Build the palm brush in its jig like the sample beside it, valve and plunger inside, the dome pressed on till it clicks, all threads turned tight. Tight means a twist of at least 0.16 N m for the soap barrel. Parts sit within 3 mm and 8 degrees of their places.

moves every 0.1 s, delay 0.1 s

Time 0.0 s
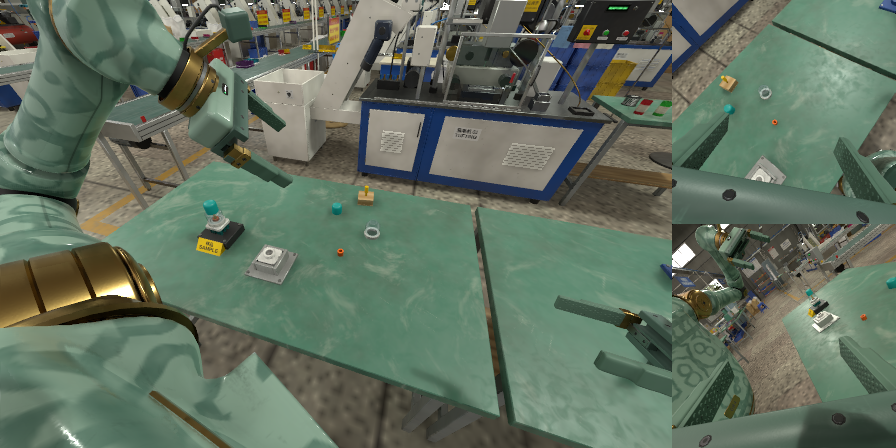C542 R582582287409507541540540582110e609594197 L483548339558573535518531407110e398556315 E540542

hold
R500499500
R500498501501501500500
R501497503503503500500
R502494505505504500500e502499496
R504491507506506501500e504497494
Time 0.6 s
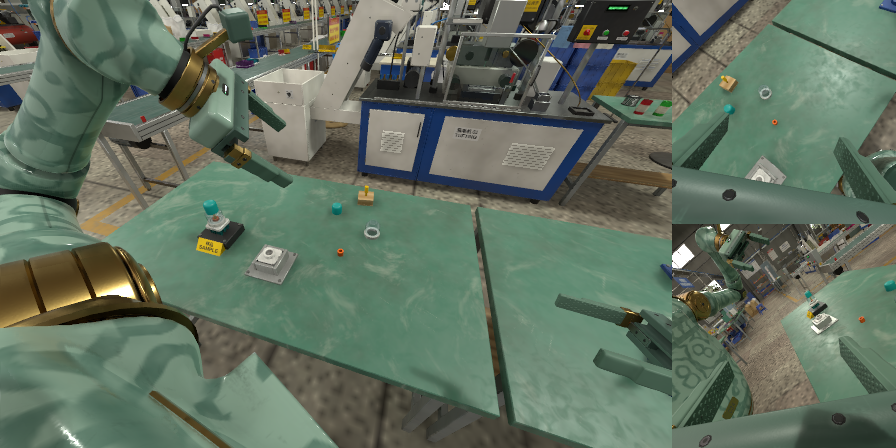C542 R582582287410506543541539582110e609595196 L484549339558573535518531407110e398556315 E540542

R506489508508508501500e503497493 L500499499
R507487510509510501500e502498492
R508484512510512502500e502498491
R512481513510514503500e503497489
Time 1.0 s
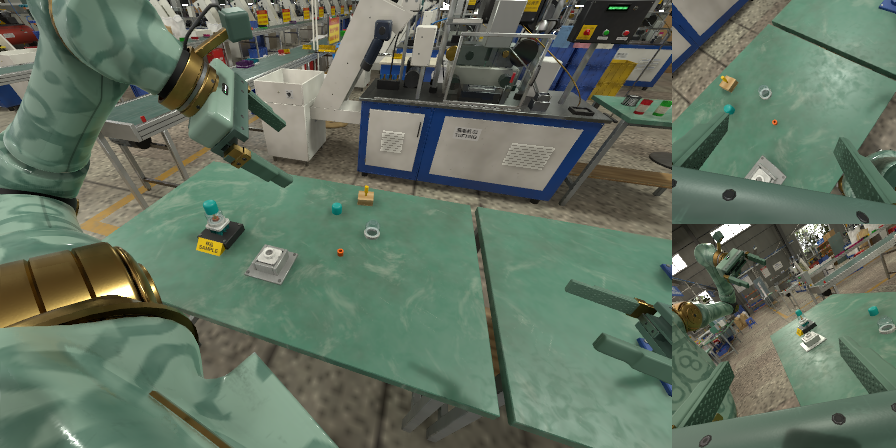C542 R585576292416499554552529581110e610593193 L484548339558573535518531407110e398556315 E540542

R515479513511516504500e503497488
R519478513511518504500e503497487
R522477513510520505500e503497486
R526477512508522506500e504496485
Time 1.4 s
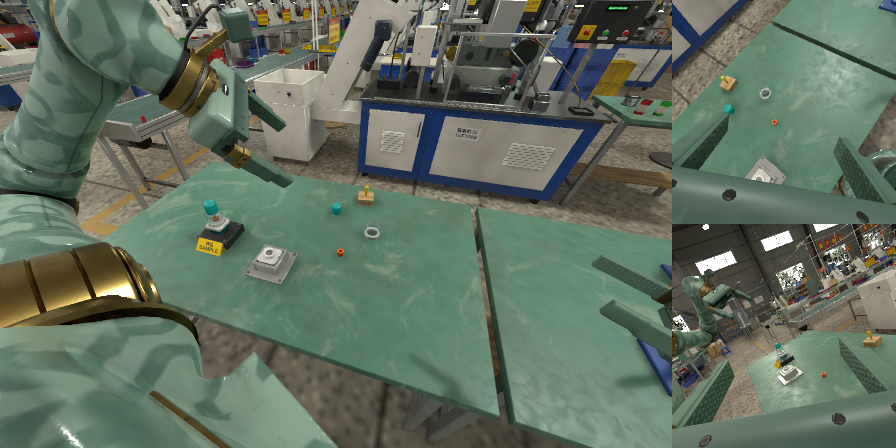C542 R591569297429487569566521572110e612592190 L484549339558573535518531407110e398556315 E540542

R530479510507524507500e503495485
R534482508505525507500e503494484
R538487506502525508500e503494485
R540493504499526509500e503494485
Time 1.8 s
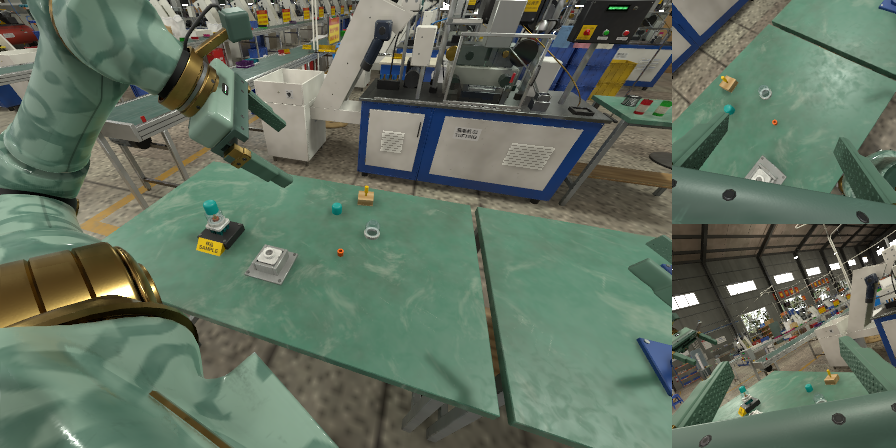C542 R603560301457473586585522549110e613590183 L484549339558573535518531407110e398556315 E540542

R542499500497527509500e503493484
R542507496494527508500
R541515492490526508500
R539521488487526507500e502491485
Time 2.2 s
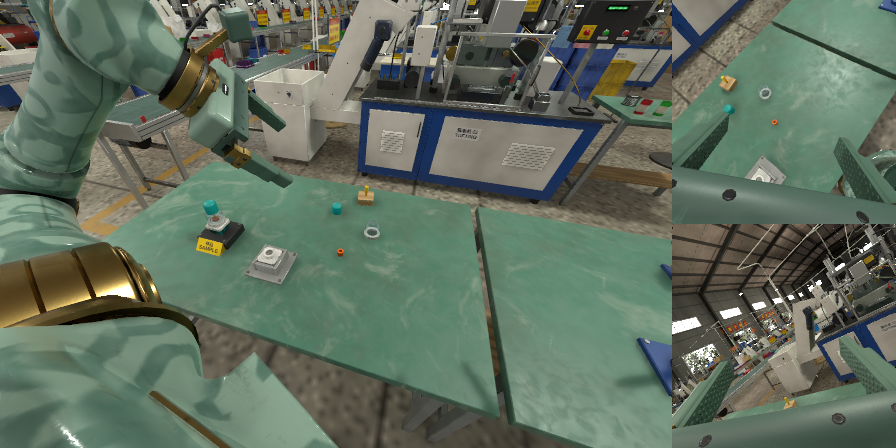C542 R620560301496475597593535513110e615586177 L484548339558573535518531407110e398556315 E540542

R535528483485525507500e502492485
R530534479482523506500e502492486
R526536475480521505500e502491487
R521536471479519504500e501491488
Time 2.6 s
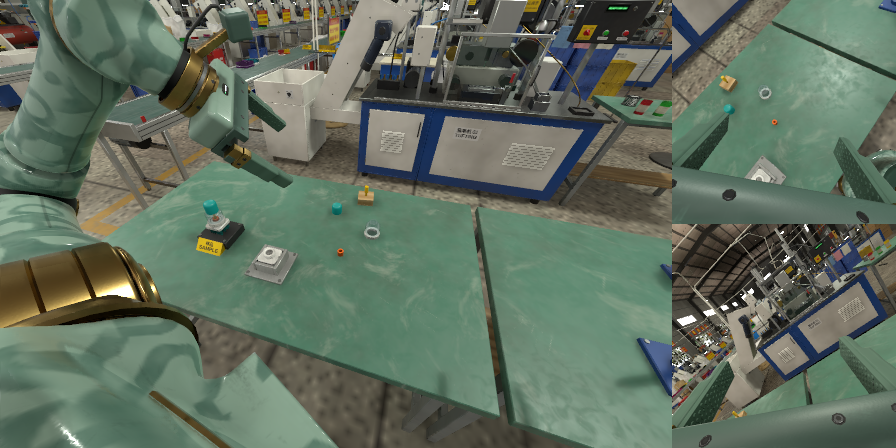C542 R637573293535501594585542467110e616582169 L484548339558573535518531407110e398556315 E540542

R516537468478517503500e501491488
R512535467478514502500e502491489
R509532466478512502500e502491491
R506529466479511501500e501493492
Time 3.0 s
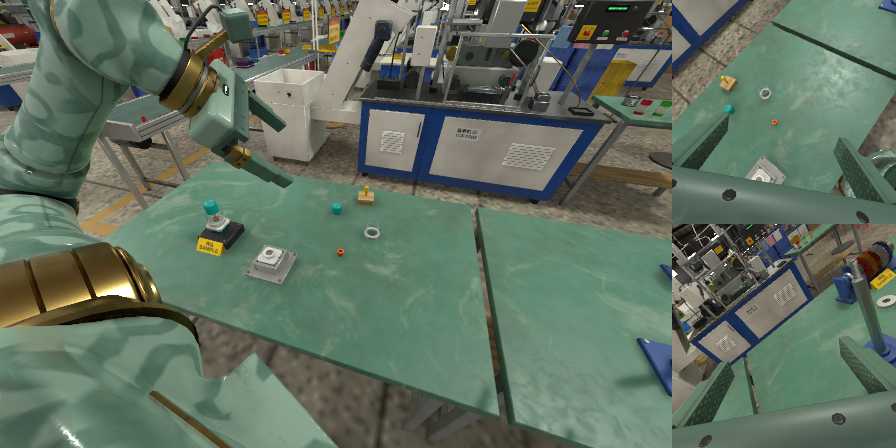C542 R643588280555530578572530438110e616578164 L484548339558573535518531407110e398556315 E540542

R503524468480509500500e500494493
R501520471482507500500e501494494
R501516474485505500500e501495495
R500513478487504500500e500497496
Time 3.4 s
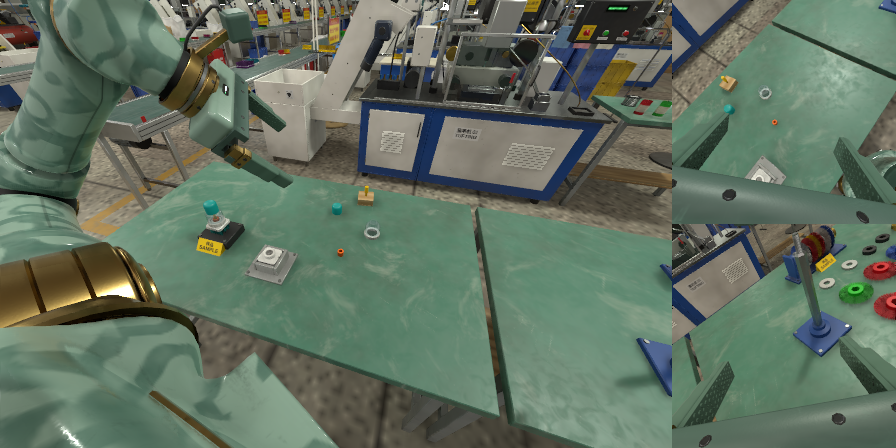C542 R644598267563549560564511424110e616575161 L484549339558573535518531407110e398556316 E540542

R500509482490503500500
R499506487492502500500
R499504493
R500501498
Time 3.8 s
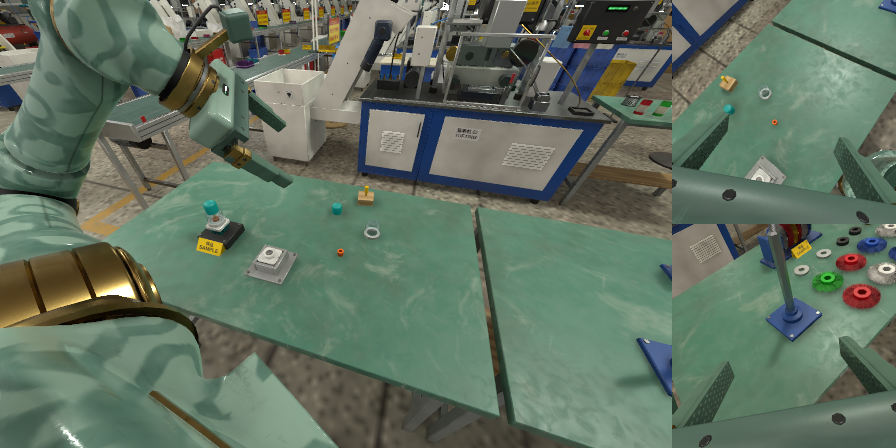C542 R644602260565557551561501421110e616575160 L484549339558573535518531407110e398556315 E540542

hold
hold
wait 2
E494501
E475504
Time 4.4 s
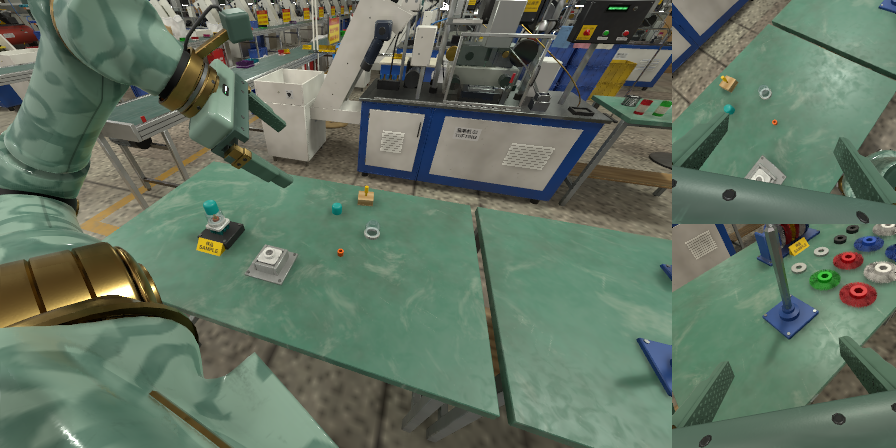C542 R644602260565557550561500421110e617574160 L483549339558573536518531407110e398556315 E540542

E445510
E411516
E381521
E360524
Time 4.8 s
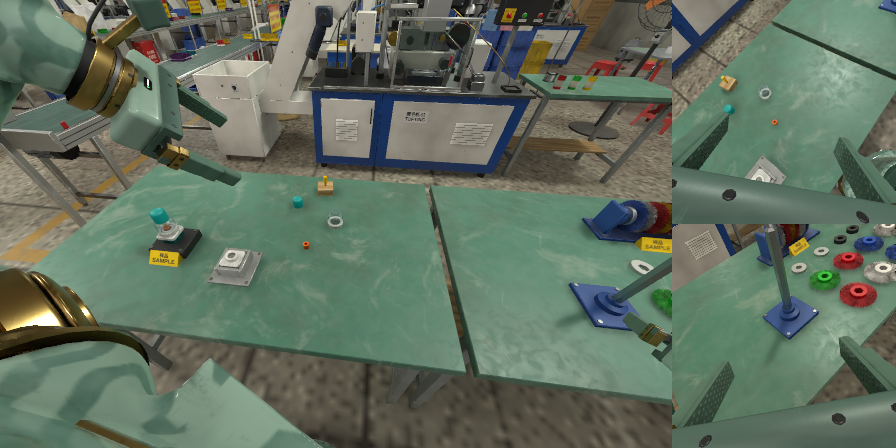C545 R632601293551557564578500438110e629573189 L458548331548573548539531413110e380555288 E527545

E351526
E355525
E372523
E398518
